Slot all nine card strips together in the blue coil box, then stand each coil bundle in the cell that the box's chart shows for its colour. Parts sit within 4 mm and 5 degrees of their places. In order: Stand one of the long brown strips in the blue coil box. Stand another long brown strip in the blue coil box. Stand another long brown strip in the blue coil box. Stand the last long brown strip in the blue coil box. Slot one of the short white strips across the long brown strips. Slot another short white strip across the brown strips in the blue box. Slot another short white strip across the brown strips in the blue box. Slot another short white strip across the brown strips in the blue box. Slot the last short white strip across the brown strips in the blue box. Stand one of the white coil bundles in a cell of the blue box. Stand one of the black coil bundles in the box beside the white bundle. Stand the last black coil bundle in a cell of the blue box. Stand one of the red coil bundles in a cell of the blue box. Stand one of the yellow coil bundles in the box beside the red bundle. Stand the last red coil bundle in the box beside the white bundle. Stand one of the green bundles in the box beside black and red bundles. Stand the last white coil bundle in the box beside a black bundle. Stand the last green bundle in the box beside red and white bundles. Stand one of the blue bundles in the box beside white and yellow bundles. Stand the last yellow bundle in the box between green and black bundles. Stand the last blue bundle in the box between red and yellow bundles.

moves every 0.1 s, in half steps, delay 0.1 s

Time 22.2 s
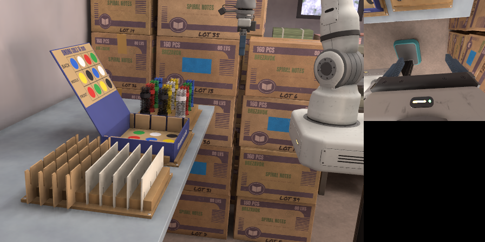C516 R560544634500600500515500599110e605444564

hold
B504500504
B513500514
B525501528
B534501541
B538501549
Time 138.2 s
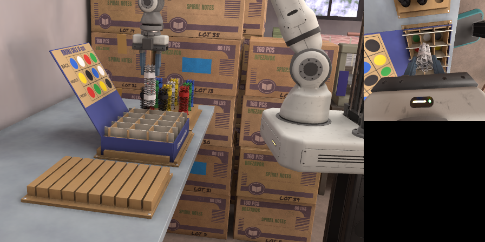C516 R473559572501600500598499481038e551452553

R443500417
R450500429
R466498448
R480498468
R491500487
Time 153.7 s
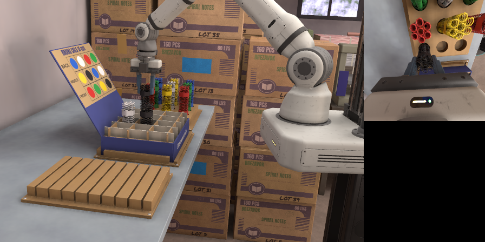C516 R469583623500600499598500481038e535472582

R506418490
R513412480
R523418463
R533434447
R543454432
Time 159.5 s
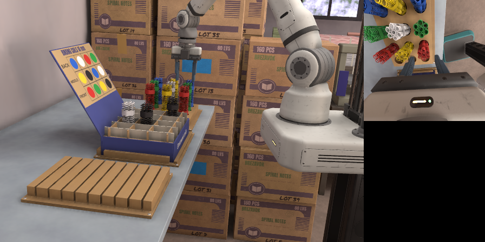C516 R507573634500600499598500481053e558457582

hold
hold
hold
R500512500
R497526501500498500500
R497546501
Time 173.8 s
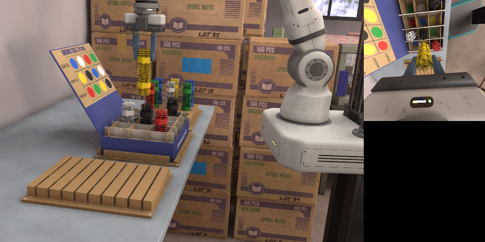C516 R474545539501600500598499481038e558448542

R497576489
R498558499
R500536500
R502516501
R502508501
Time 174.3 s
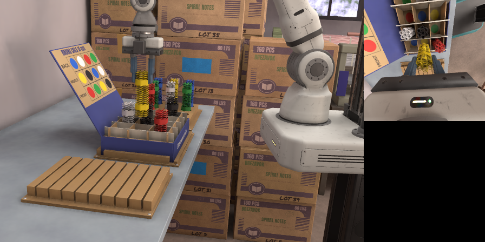C516 R474558538501600499598499481038e553450541

hold
hold
hold
R500512500
R499528497
R499552497500498500500
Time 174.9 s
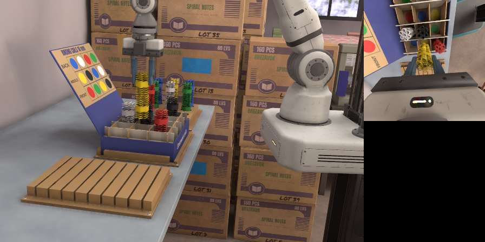C516 R473561538500600499598499481038e551451541

R499572497
R499586497
R498586499
R500568500
R502546501
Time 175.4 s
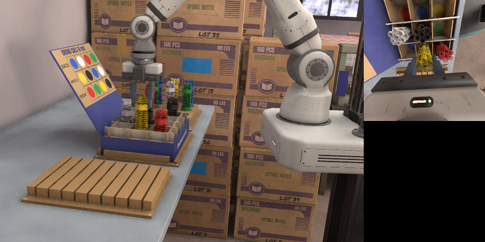C516 R473581537501600499598499482038e540458540

R502528501
R500518500500500500507
R498508499
hold
R500500500
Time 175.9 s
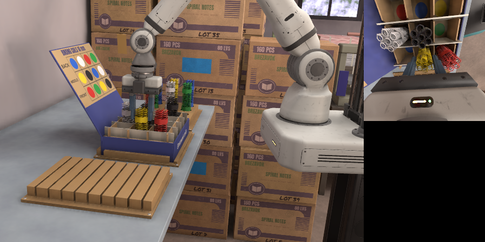C516 R473586537501600499598499482045e537460540

hold
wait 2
R500488500
R502474501500500500508
R500452507
R501434517
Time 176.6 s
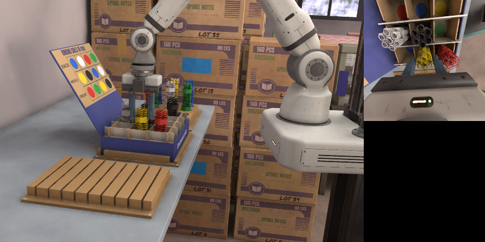C516 R473583537501600499598499482049e540457541

R500432538
R501444562
R499468589
R498488605
R500498613
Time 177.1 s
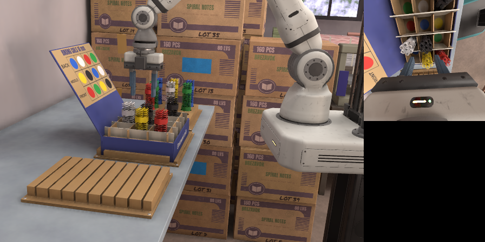C516 R473569553500600499598500482053e547454548

R500500613
R500500613
R500500613
R499500615
R498500612
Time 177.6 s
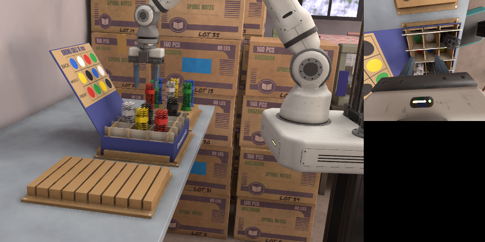C516 R473569583501600499598499482053e545457561

R498500612
R500500613
R500500613
R500500613
R498500612
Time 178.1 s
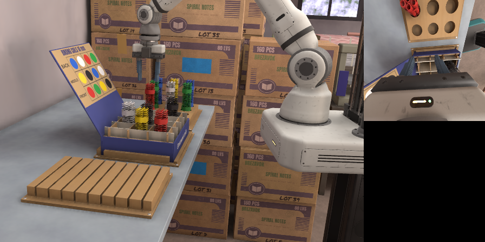C516 R472570613500600499598499482053e542464576

R499502610
R500508597
R499512580
R499514554
R499512532
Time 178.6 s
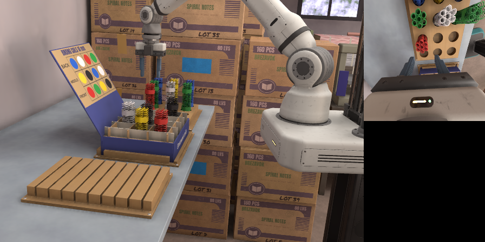C516 R472572638500600499598499482053e539473588

R499508513
R501504503
hold
R500500500
R500500500
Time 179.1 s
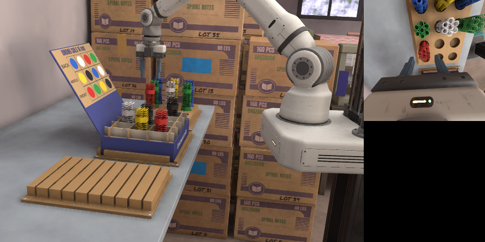C516 R472573641500600499598499482053e538474589

hold
hold
R501512498500502500500
R501528498
R498548499
R498558499
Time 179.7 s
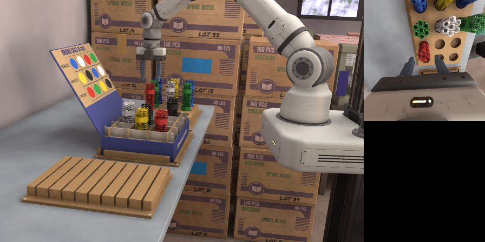C516 R472579640500600499598499481053e537476590

R500552500
R500536500
R500518500
hold
hold
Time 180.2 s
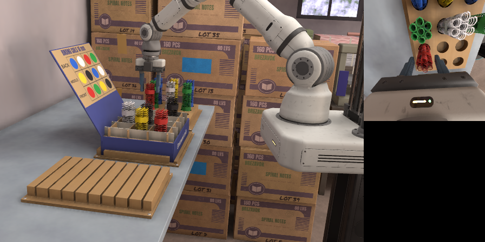C516 R472587640500600499598499481053e535480592

R500498500500500500483
hold
hold
hold
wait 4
R503490499
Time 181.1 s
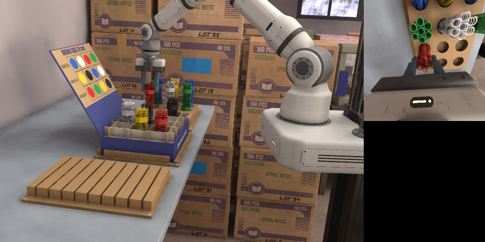C516 R472587640500600499598499481038e535480592

R503476499
R501450498
R499428494
R497412482
R497408467
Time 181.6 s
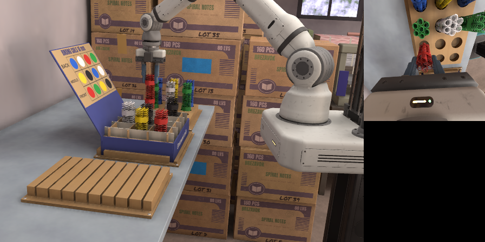C516 R472573639500600499598499481038e538473588

R493422444
R492442422
R490464406
R489480397
R487494393
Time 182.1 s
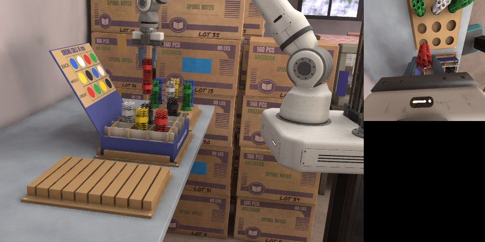C516 R470559618500600500598500481038e543462575

R486498390
R486500390
R488500391500498500500
R487500393
R489500394
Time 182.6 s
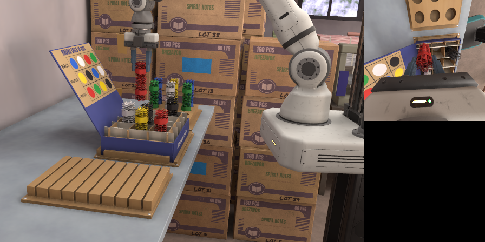C516 R466559589500600500598500482038e544457562

R490498404
R490498418
R493500444
R496500465
R498500485
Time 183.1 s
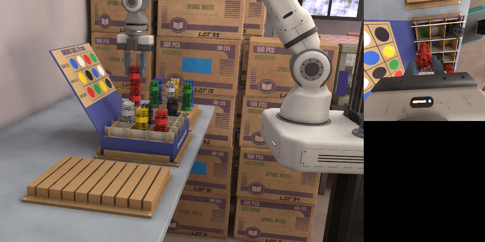C516 R464559570501600500598499482038e544456554

R500502496
hold
hold
hold
R500512500
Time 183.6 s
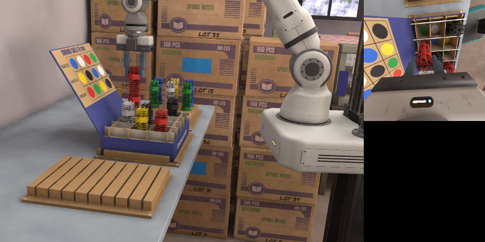C516 R464559570501600500598499482038e544456554

R498528499
R499552497
R500572496500502500500
R501584498
R500584500
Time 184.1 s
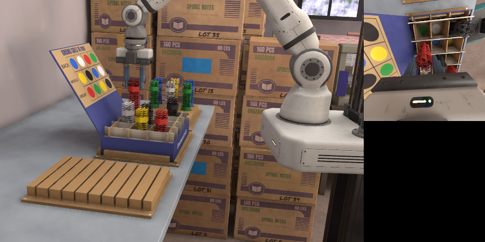C516 R464574569501600500598499481038e538460555

R500566500
R500544500
R500526500
R500518500499500502507
R500510500
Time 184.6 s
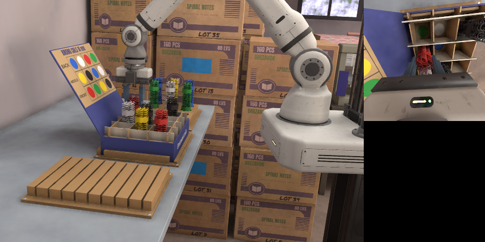C516 R464586569500600499598500481038e532465556

R500504500500500500500
R500502500
hold
hold
hold
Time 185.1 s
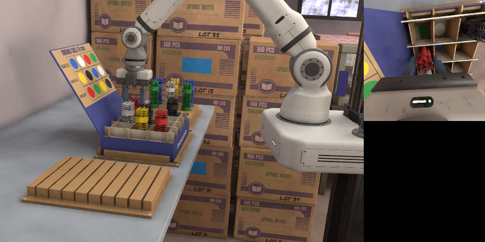C516 R464587569500600499598500481045e532465556

hold
R500488500
R500476500500500500508
R502454501
R505438508
R516434524
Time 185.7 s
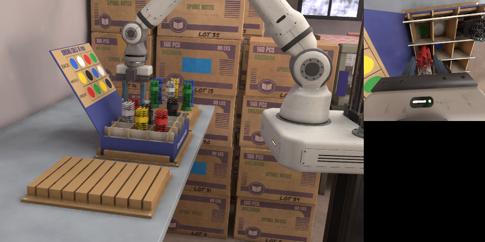C516 R464580569500600499598500481050e536461555

R526442545
R538464567
R547484584
R551496591
R551498591
